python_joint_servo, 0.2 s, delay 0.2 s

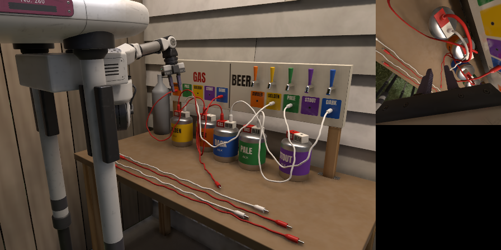R joints -59 113 96 54 57 96 -65, 803 285 330, 5 -18 -98, 92 -37 11, 28. Torso joints 648. Base. Camera -215 -724 539, 71 65 -27, 67 -74 -1
arm.servo_j([-1.029, 1.965, 1.671, 0.951, 1.003, 1.683, -1.140])
arm.gripper.move(0.028)
torso.move(0.648)
base.move(0.000, 0.000, 0.000)

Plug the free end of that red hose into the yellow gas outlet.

arm.servo_j([-1.214, 1.945, 1.493, 1.456, 1.139, 1.586, -0.879])
